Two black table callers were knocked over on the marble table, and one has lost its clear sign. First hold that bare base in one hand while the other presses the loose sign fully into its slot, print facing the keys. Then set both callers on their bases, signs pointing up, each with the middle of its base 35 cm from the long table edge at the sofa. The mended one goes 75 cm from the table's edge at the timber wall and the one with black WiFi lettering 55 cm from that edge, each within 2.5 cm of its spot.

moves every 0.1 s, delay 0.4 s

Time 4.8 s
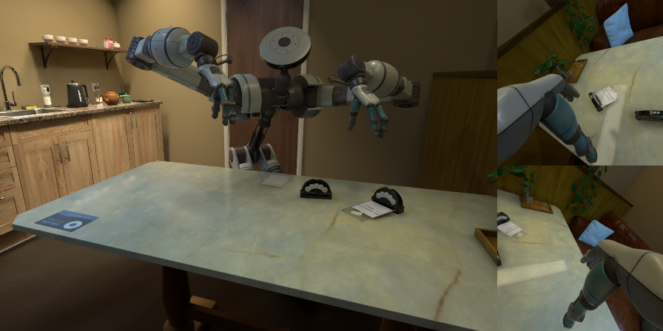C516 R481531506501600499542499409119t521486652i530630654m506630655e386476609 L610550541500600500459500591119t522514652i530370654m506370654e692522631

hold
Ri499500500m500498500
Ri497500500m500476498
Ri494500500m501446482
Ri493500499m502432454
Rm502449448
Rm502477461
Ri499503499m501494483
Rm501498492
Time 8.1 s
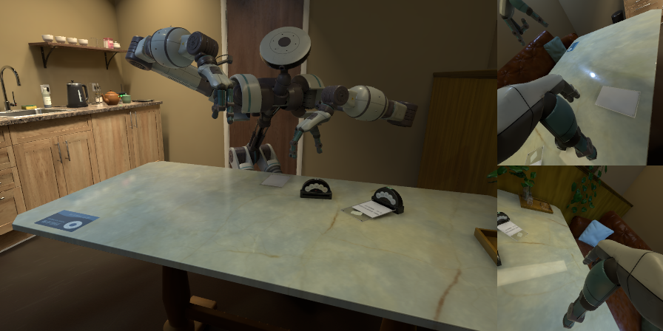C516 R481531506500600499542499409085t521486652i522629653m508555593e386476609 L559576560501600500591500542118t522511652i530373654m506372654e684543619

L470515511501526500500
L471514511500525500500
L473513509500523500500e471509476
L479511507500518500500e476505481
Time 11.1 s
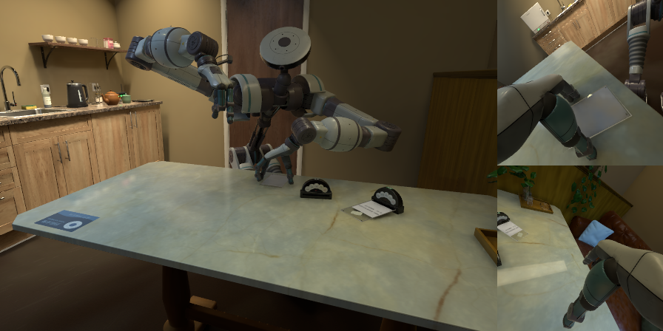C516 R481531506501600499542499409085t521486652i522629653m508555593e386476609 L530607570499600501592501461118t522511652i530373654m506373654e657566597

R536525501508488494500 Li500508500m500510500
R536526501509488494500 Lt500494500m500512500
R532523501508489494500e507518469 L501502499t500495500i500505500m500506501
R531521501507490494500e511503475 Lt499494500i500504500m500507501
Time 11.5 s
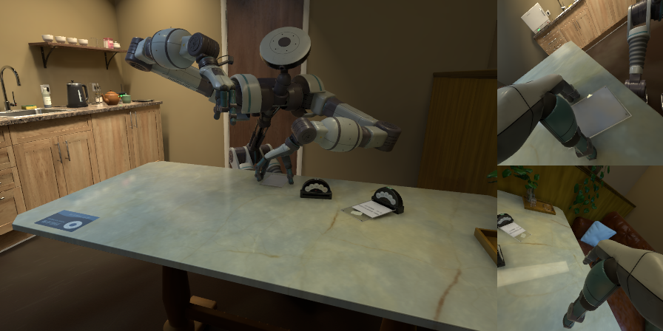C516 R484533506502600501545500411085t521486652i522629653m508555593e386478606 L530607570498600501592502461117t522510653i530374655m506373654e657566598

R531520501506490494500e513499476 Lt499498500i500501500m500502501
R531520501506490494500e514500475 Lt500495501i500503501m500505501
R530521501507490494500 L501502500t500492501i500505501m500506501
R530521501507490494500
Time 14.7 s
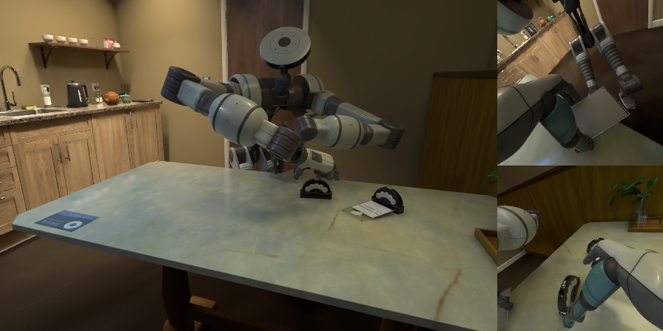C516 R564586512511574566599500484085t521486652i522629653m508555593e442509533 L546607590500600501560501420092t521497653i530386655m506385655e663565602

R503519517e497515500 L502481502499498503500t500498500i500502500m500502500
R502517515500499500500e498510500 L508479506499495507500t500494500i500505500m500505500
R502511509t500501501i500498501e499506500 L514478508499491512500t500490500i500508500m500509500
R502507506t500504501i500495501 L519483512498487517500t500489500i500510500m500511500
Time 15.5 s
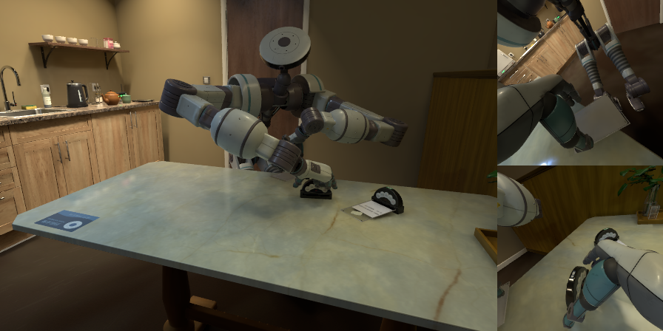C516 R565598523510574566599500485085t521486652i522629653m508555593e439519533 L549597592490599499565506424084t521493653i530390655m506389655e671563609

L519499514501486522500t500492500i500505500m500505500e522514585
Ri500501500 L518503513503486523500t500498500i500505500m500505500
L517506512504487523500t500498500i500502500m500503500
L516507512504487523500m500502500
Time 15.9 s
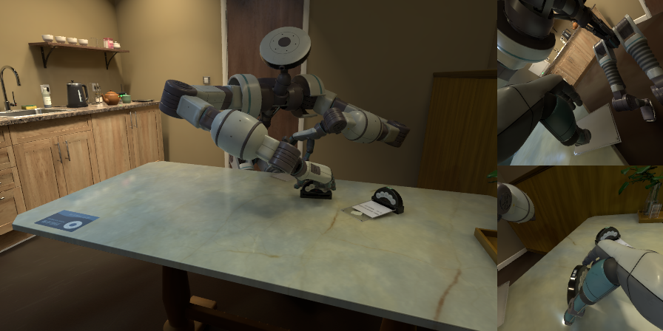C516 R565599524510574566599500485077t522492653i522624654m508555593e439520533 L557592598462592490576525440057t522480653i530403655m506402655e688570641

Rt500499500i500494501 L515507512504487523500t500490499i500507499m500504499e500502567
Rt500514503i501479502m500499497 L514508511504488523500t500498500i501500500m500501500e498500559
Rt500501499i500499499m500499500 L513508510504488522500i500499500
Rt500499500i500503500 L510511509504488521500m500499500
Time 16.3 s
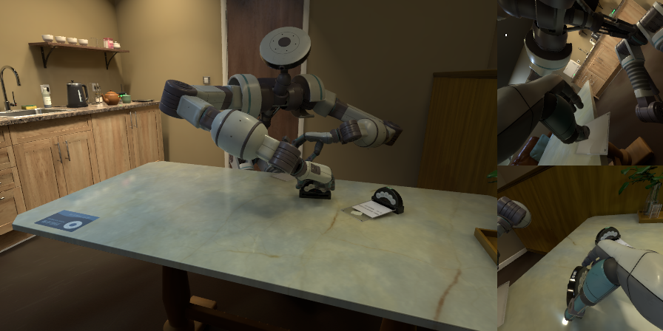C516 R566599524510574566599500485072t522496654i522621655m508555593e439520533 L563591604437576483574552457044t522475653i530411655m506410655e695576675

Rt500516502i500486502m500500499 L507513508504487520500
Rt501534502i502465501m500500496 L505514506503488517500
Rt501545499i503455497 L502513504502490514500e480521529
Rm500500496 L500513502501492511500e474530529
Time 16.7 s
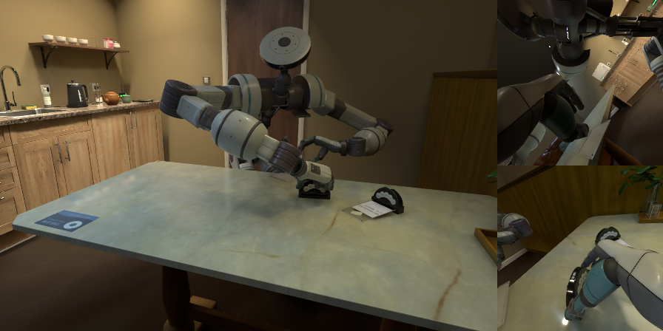C516 R566599524510574566599500485068t522496655i522615656m508554591e439520533 L569593608420554474559576474037t522470653i530413654m506412654e694577701

Rm500500496 L499513501501493510500e468535530
Rt501544499 L499513502502492511500e463535532
Rm500500496 L499514502502491512500e455537536
Rm501500496 L498516502502490513500e447538537
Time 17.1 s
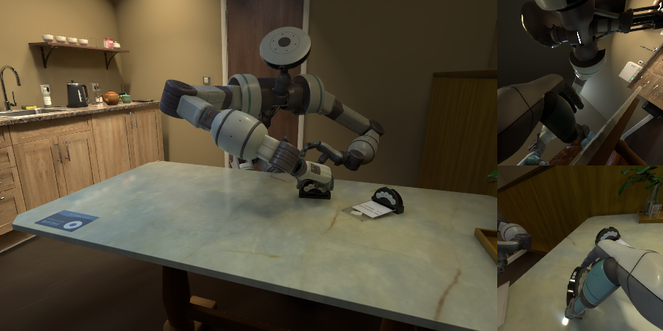C516 R566599524510574566599500485065t522498655i522614656m508554589e439520533 L571597610414534462542590486040t521472653i530412655m506412654e687583716

L498517502502489515500e439538538
Rm500500496 L498519502502487516500e430537539
L498517503502488515500e431531534
L497512502502491511500e446521523
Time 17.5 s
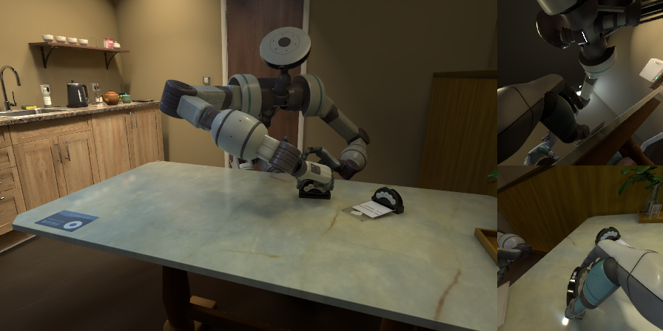C516 R566599524510574566599500485065t521498655i522614656m508554585e439520533 L571602610415521453527596493040t521472653i530412655m506412654e672598730

Rm500502498 L498507500501495507500e467511512
Le486504504
L500501500
hold
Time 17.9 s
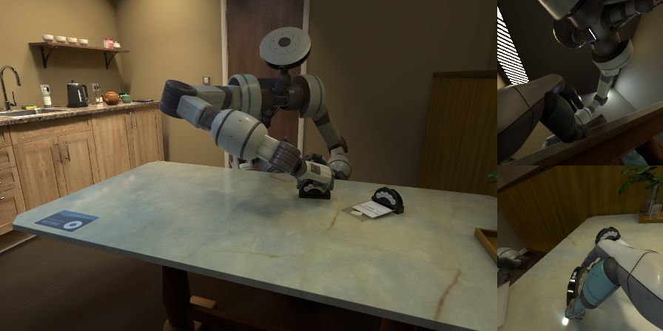C516 R565599524510574566599500485065t521498655i522614656m509554580e439520533 L571609611421504439506600499040t521472653i530412655m506412654e644613746

hold
R500496500498501500500 L498500497t500496500i500503500m500503500e495504499
R500491500497501501500 L495500494t500494500i500505500m500505500e488509498
R500483500495501502500 L490500490e480514495
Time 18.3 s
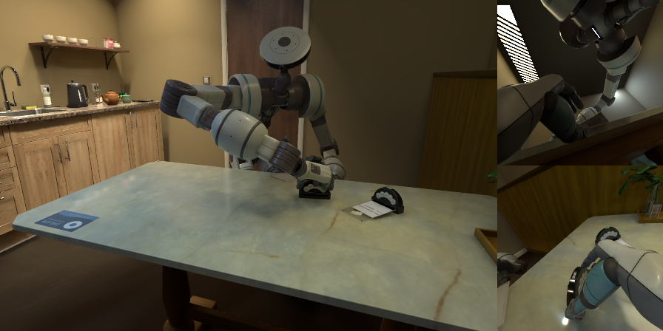C516 R566599524510574566599500485066t521498655i522614656m509556578e439520533 L570610611424500435500600500040t521472653i530412655m506412654e636616749

R499477500492502503500 L487500487t500495500i500505500m500505500e475517492
R496477496489503505500 L486499485501500500500t500496500i500505500m500505500e472518491
R492483493486503506500 L487499487t500496500i500505500e472516492
R489491489484504506500 L490499490t500496500i500505500m500505500e477512494
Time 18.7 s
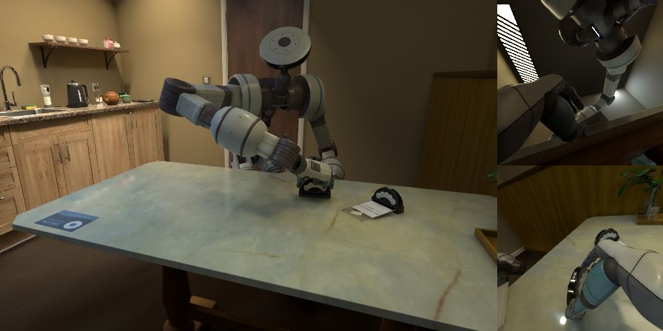C516 R565597524510576564599501484066t521498655i521614656m509556578e438518534 L569610609424500435500600500033t522468653i530415655m506415654e633618748

R487497487483504507500 L493500494t500496500i500505500m500505500e483508496
R486499486483504507500 L497500497t500496500i500505500e487505499
R487499485482504508500 L499500499t500496500i500505500m500505500e488503501
R486500485482504508500 Lt499496500i500505500m500505500e488503501
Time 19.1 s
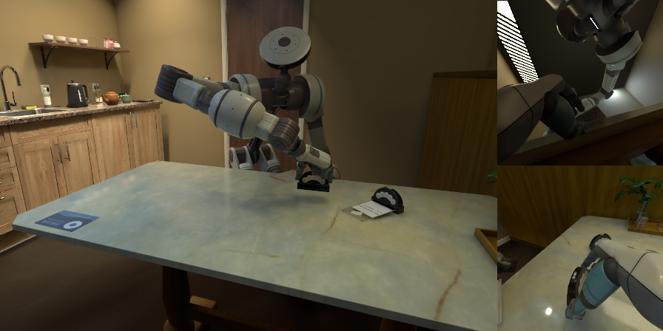C516 R563589521507587549598504479066t521498655i521614656m509556578e435507537 L563610603424500436500600500022t522463653i530421655m506421654e622625745

R487501486482504508500 Lt499496500i500505500m500505500
R486501486482504508500 Lt500495500i500506500m500505500e493502501
R487501485481504508500 L500500500t500495500i500506500m500505500
R487501486482504507500 Lt500495500i500505500m500505500
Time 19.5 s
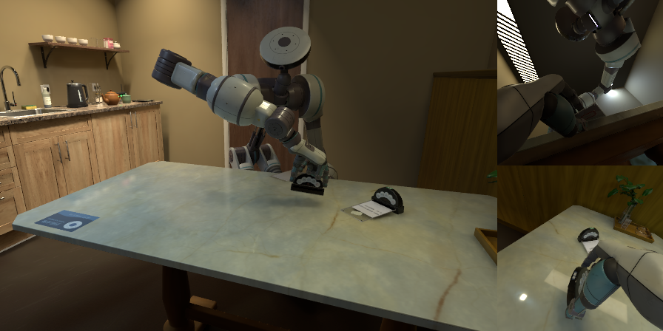C516 R557590514500597526595508471066t521498655i521614656m509556578e433494541 L562610602424500435500600501012t522459653i530427655m506426654e615628744

R487501487483504507500e520467509 Lt501493498i500506498m500502499
R487502487483504508500e502494502 Lt503477491i500515493m501506496
R486502485482504508500e492511497 Lt505463482i499524487m501511493e491501501
R486503483482504507500 Lt505460480i499527486m501513493
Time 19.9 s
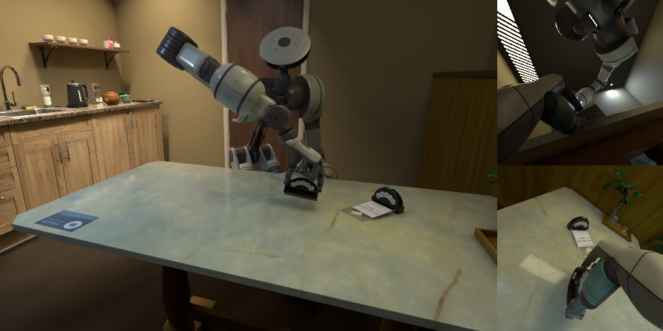C516 R550591507490600501593509463066t521498655i521614656m509556578e438477546 L562610602424500436500600500002t521455654i530432655m506432655e612629744

R486503484482504507500 Lt505461480i498528486m501514493
R487502485482505508500 L500498500e495501501
R487503486482505508500 L500495500e491502501
R487504486482504507500 L500488500
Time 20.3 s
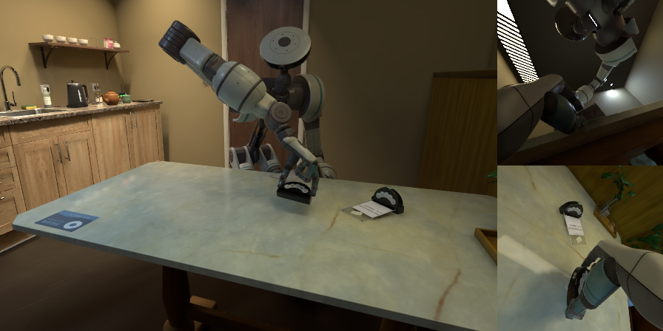C516 R544591500479595478589509456066t521498655i521614656m509556578e441471547 L562610602424500435500600500000t522452653i531433654m506432654e611629744

R487506486482504507500 L500481500
R490511488484504507500 L500475500
R494518492487503506500 L500472500
R497523496491502504500 L500477500e506499500
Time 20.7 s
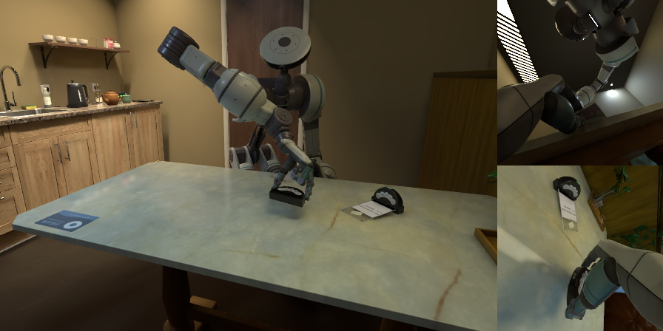C516 R538592493468584456585505448066t521498655i521614656m509556578e440477545 L562609602424500435500600501000t522451653i530433655m508432654e608629744

R498525499494501503500 L500484500e505499500
R499522500e509519489 L500492500e502500500
R500517501498500501500e503521492
R500510501e495518496
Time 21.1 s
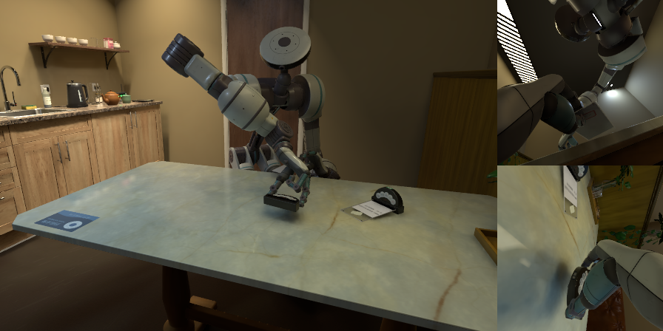C516 R534597487459570442582501443066t521498655i521614656m509556578e444483540 L562598602423501436501600501000t522451652i530433655m508432654e609629744

R500505500e495515498
R499503500e494508500
Re499503500
hold
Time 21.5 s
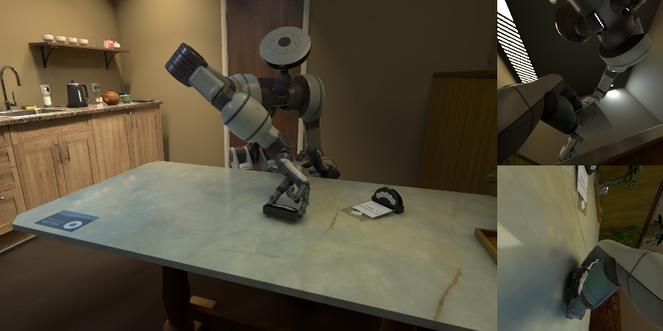C516 R533606487457567439582500442066t521498655i521614656m509556578e448491535 L562595602424501436500600501000t522451652i530433655m508432654e611628744

R500500500
L500500500
R500501500
R500502500
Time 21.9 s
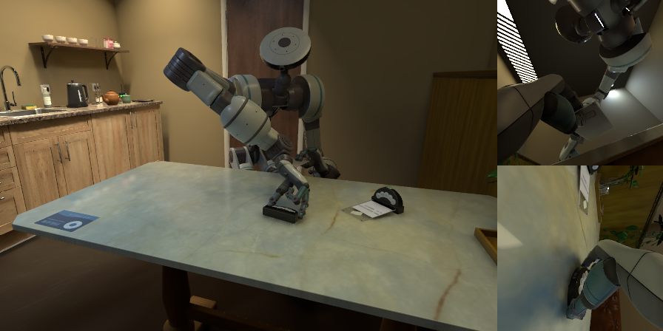C516 R533606487457567439582500443066t520499655i521614656m509556578e446495535 L562595602424501435500600501000t522451652i530433655m508432654e611629744

R500503500
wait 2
L503496495501500499500
Rt505544499 L507490488502499498500
L513482478504499496500e532500480
L518475470506500494500
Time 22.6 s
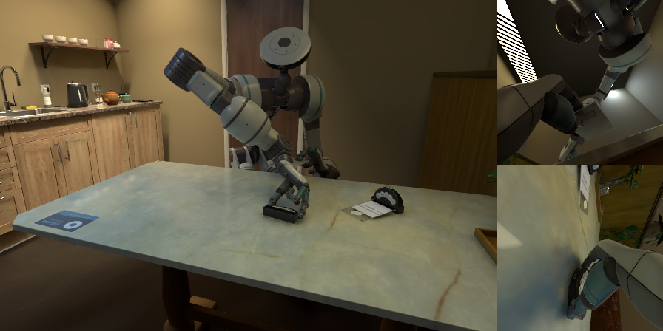C516 R534607487457567439582500443066t519498655i521614656m509556578e446495535 L562595602424501435500600501000t522451652i530433655m508432654e611629744

L523470464508500492500
L524467461508499492500e571487455
L524466460508499492500e570481451
L525466459509499492500t506463481m499515492e560480449
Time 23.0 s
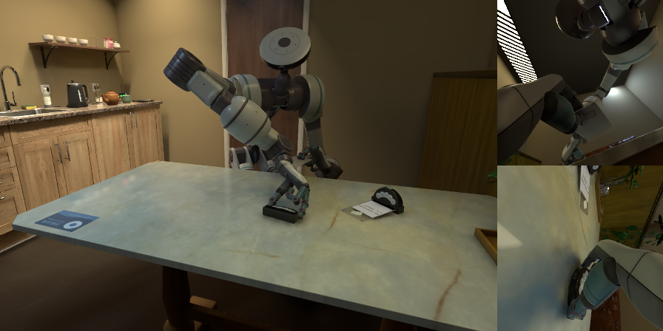C516 R533607487457567439582500443066t519499655i521614656m509556578e447495535 L564591597424505435503600504000t522451652i530433655m508432654e618629740

L525466459509498492500e552479448
L525466459508498492500e547476448
L523468462507499493500e540475451
L521470465507499493500e539469455
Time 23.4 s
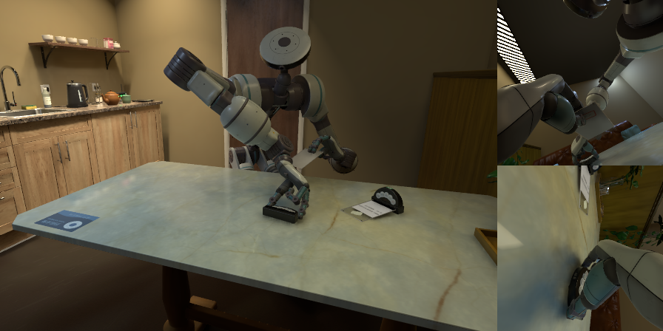C516 R534607487457567439582500443066t519498655i521614656m509556578e447494534 L574579581425522437516598516000t522451652i530433655m508432654e647624721

L520472467507498493500e541461459
L520473467507498493500e540455461
L519473467507499494500e534456462
L513474467506500494500e526459459
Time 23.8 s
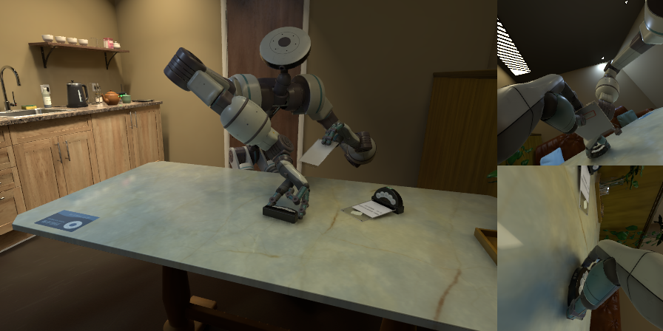C516 R534607487457567439582500443066t519498655i521614656m509556578e447494535 L584566564429538441527592528000t522451652i530433655m505432654e667614698

Rt506544499 L507475468506501493500e520463457
L499476467507502492500e513466451
L489476466508503492500
L481476465508504492500
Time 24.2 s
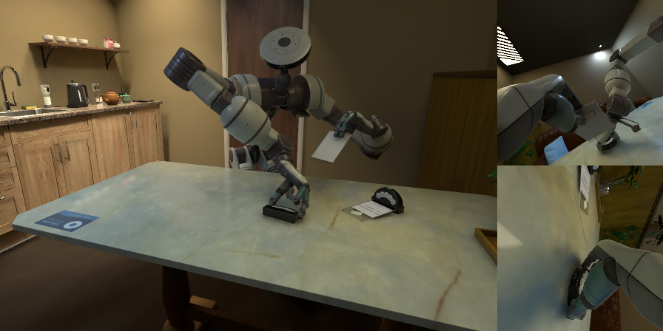C516 R534607487457567439582500443066t519498655i521614656m509556578e447495534 L592555550434551445536586537000t522451652i530433655m505432654e683597681

L474475462509505491500
L470473459510506490500
L467472458510506489500e482455425
L466472458510506489500e476452428
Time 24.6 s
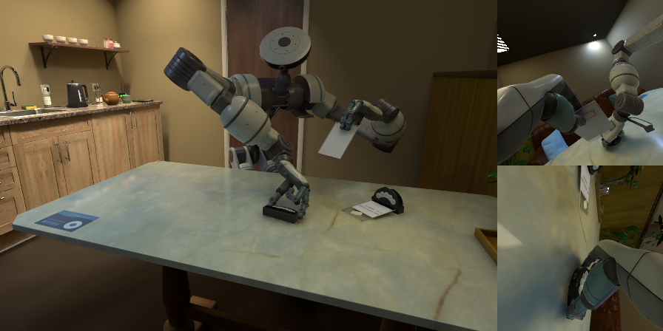C516 R534607487457567439582500443066t520498654i521614656m509556578e447494535 L592545537438564453546577544000t521451652i530433655m505432654e689582659

L466472458509506489500e470451431
L465473458509507489500e464450435
L465473458510507489500i499530485
L465473459510506489500
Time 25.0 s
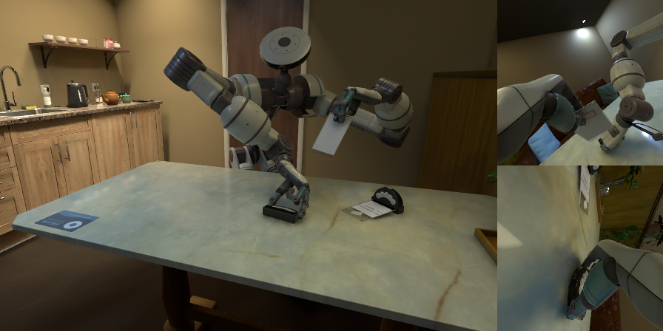C516 R534607487457567439582500443066t520498654i521614656m509556578e447494535 L580535521445577469560563549000t521451652i530433655m505432654e684567629

L465477460509505489500
L466483461509504489500
L468497465509500489500e451459467
L469513471509496489500e458467475
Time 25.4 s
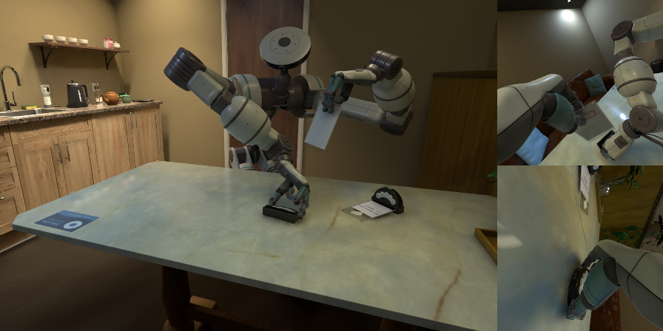C516 R534607487457567439582500443066t520498654i521614656m509556578e447494535 L566524504456589486574545550000t521451652i530433655m505432654e668546601

L471530476509492488500
L472541479508489488500
Rt507544499 L472547480508487488500
L472547481508487488500e466493486
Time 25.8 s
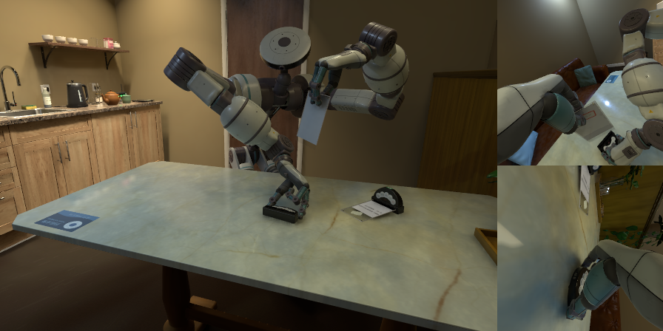C516 R534607487457567439582500443066t520498654i521614656m509556578e447494534 L552518489470595502583525551000t521451652i530433655m505432654e646526582

L471548481508488487500e464481489
L472547481508488487500e459470490
L475544482507489488500e455476490
L478540483506489490500e452490489
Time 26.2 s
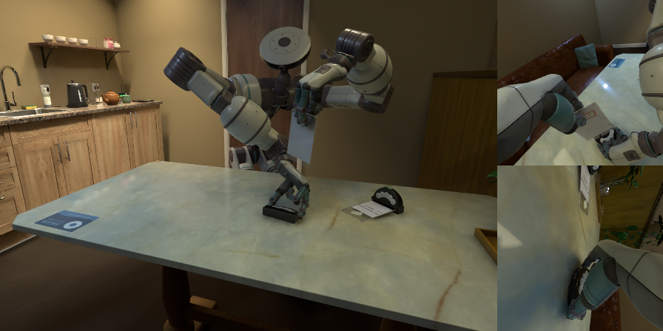C516 R534607487457567439582500443066t520498654i521614656m509556578e447494535 L541533480485598512577503564000t521451652i530433655m505432654e631521575

L482534486505491492500
L486526490504493493500
L490519494503496495500
L493511496501498497500
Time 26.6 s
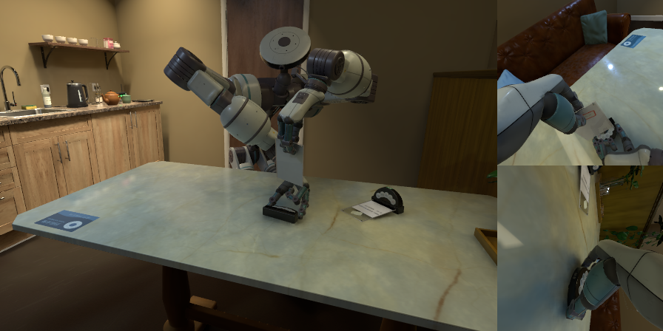C516 R534606487457567439582500443066t520498655i521614656m509556578e447494534 L530552473500597524564482575000t521451652i530433655m505432654e613511570

hold
hold
hold
L498504498
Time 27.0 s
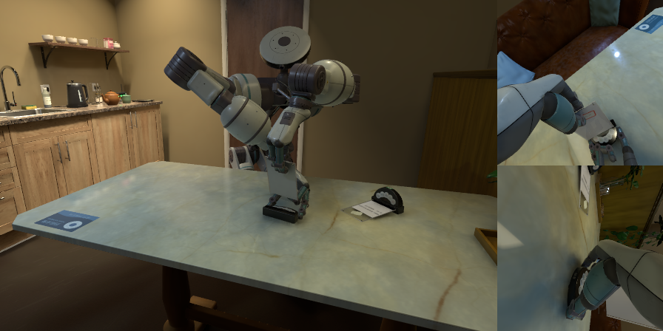C516 R534606487457567439582500443066t520498655i521614656m509556578e447494534 L524564469507595531553470579000t521451652i530433655m505432654e597513567

L496507496
L495508496t505463482
L495508496
L496507496
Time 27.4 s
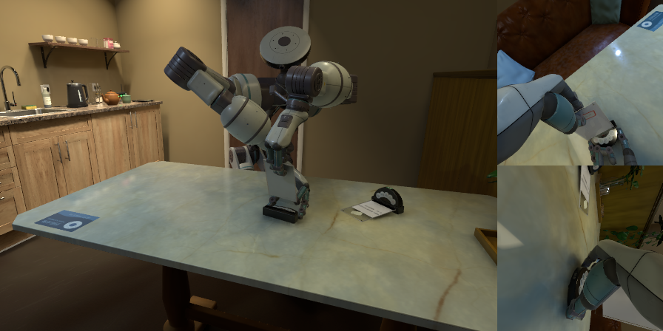C516 R534606487457567439582500443066t520498655i521614656m509556578e447494534 L524565469508595531552470580000t521451652i530433655m505432654e596513567

L497506496
L497504496
L497503497
L498502497
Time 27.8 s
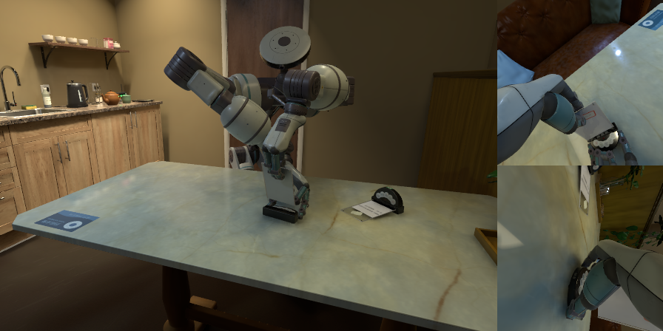C516 R534606487457567439582500443066t520498655i521614656m509556578e447494534 L522567467508595531552470580000t521451652i530433655m505432654e592515567

L499502498
L502500500498500502500
L505498505495501504500
L511496511491501507500e560499505
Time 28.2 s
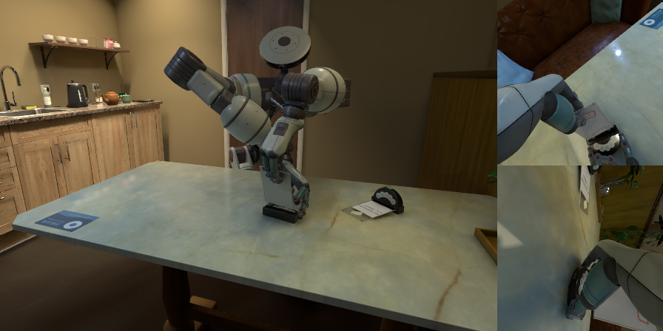C516 R534606487457567439582500443066t520498655i521614656m509556578e447494534 L521569466508595531552470580000t521451652i530433655m505432654e589516567

R500503500 L513496515489501509500e568500509
L515497515490501509500
L514499513491501508500
L513501510492501507500
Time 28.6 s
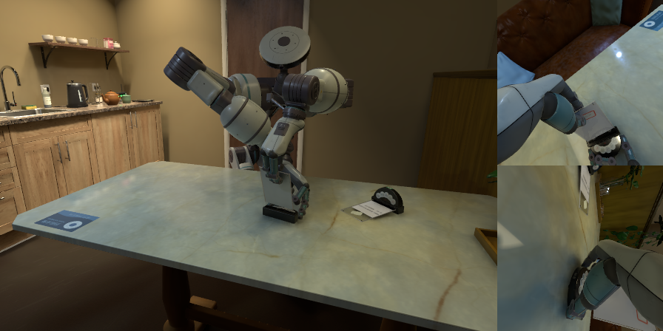C516 R534606487457567439582500443066t520498655i521614656m509556578e447494534 L521569466506596528553474580000t521451652i530433655m505432654e595517567

R499503500 L512502509492501506500
L510504508493500505500
L508505509493500503500
L503507509493500500500
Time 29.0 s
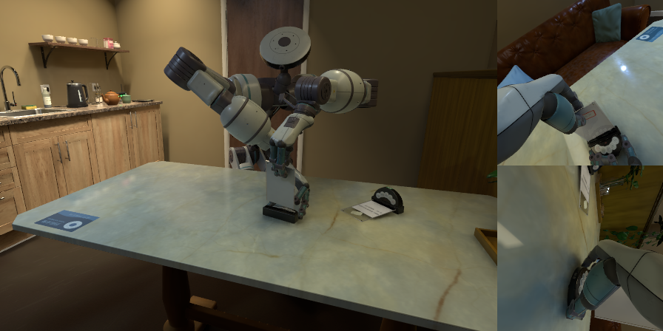C516 R534606487457567439582500443066t520498655i521614656m509556578e447494534 L526567472494599512557493582000t521451652i530433655m505432654e620517571

R500503500 L499509510493501498500e513495506
L497510509494501497500
L498510507495500497500
L498504504
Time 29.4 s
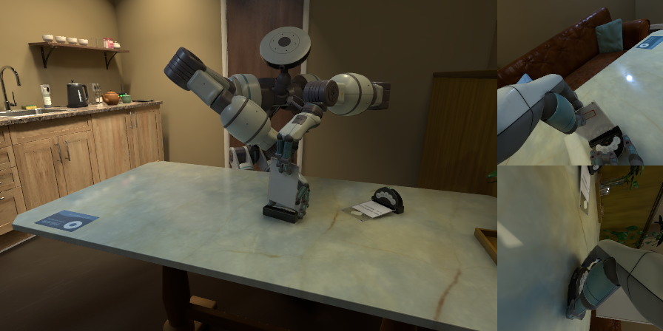C516 R534606487457567439582500443066t520498655i521614656m509556578e447494535 L529566475487599501557506582000t521451652i530433655m505432654e633520576

L498502502498500499500
hold
hold
hold
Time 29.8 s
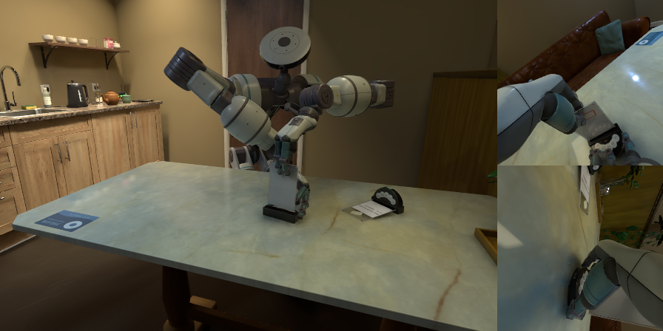C516 R534607487457567439582500443066t520498654i521614656m509556578e447494534 L528569479490599492558512581000t521451652i530433655m505432654e638518578

hold
hold
hold
L500501499
hold
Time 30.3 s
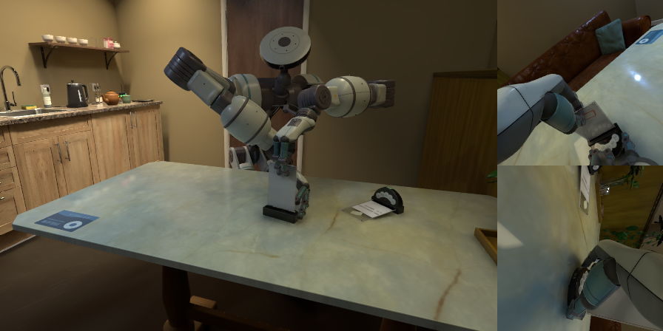C516 R534606487457567439582500443066t520498655i521614656m509556578e447494534 L528570480491599491558513581000t521451653i530433655m505432654e638518578

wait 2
Rt508544499 L501503499
L501505499
L500507499t505464482i499530484m502516491
L500507500
L500509500
L501512499
L502514498
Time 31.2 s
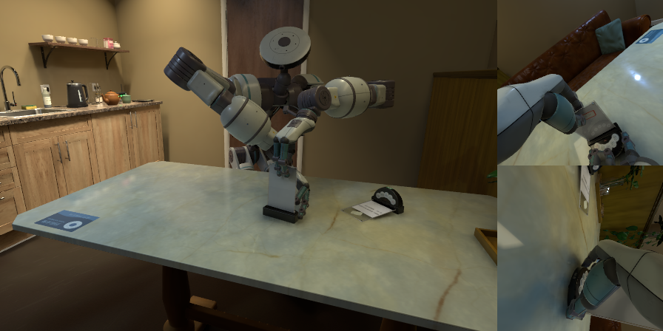C516 R534606487457567439582500443066t520498655i521614656m509556578e447494534 L528571480491599491558513581000t521451652i530433655m505432654e638519578

L502515498t505461480i499528486m500513493
hold
hold
L501513497
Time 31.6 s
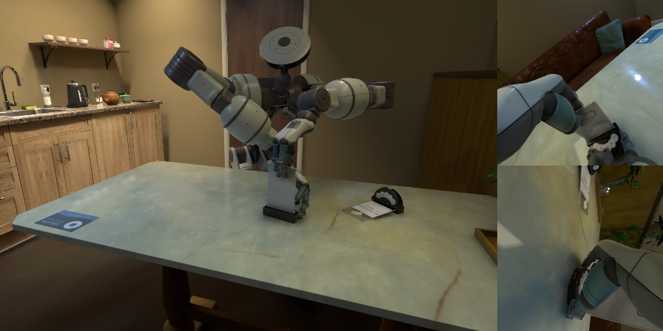C516 R534606487457567439582500443066t521499655i521614656m509556578e447494534 L527571480491599490558514580000t522451652i530433655m507433654e638519578

L501510498
L501507498e500499500
Rt505533501i502468499 L501503498e500498500
R500502500t502511502i500489501 L500502499e500499500
Rt500499500i501500500 Le500500500
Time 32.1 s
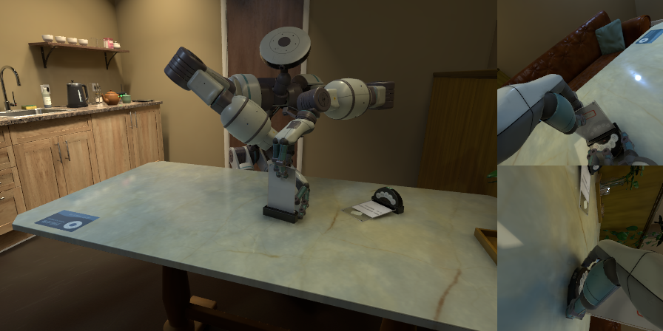C516 R534606487457566439582500443066t521499655i521614656m509556578e447494534 L527572480490599490558514580000t522451652i529433655m507432654e638520578

R500500500i501500500 L501502499
Rt501500500i501501500
R501498501t501500500i500500501
R504496505t501498500i500502501
